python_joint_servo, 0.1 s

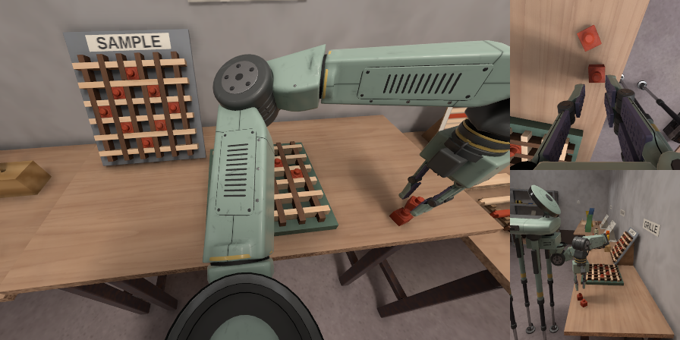R joints 1 114 71 109 61 99 -40, 420 -367 84, 0 1 -100, -97 -24 0, 27. Torso joints 505. Base. Head -7 47. Camera 235 -10 414, 68 -8 -73, -12 -99 0
arm.servo_j([0.013, 1.993, 1.240, 1.907, 1.057, 1.723, -0.701])
arm.gripper.move(0.027)
torso.move(0.505)
base.move(0.000, 0.000, 0.000)
head.move(-0.123, 0.819)

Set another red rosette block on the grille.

arm.servo_j([0.031, 1.984, 1.269, 1.907, 1.078, 1.694, -0.722])
head.move(-0.125, 0.819)
